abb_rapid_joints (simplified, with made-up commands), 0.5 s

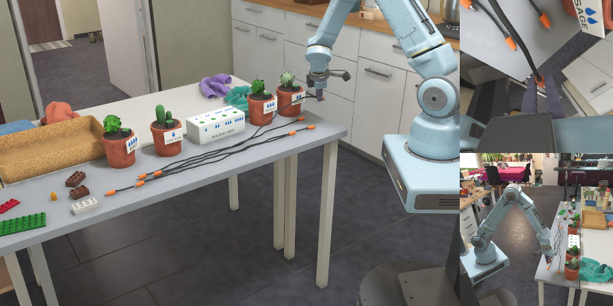R joints 43 33 -1 121 -48 26 -20, 357 -350 877, -8 -28 -96, 14 -95 27, 12. Torso joints 507. Base. Camera 536 1239 1484, 8 -88 -46, -100 -7 -4
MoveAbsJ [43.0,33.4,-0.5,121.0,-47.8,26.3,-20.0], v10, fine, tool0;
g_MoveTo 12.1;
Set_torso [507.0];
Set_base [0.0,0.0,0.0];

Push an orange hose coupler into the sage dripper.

MoveAbsJ [27.2,30.7,-24.0,127.2,-47.2,-5.5,2.6], v200, fine, tool0;
g_MoveTo 6.5;
Set_base [-0.1,-0.1,0.0];
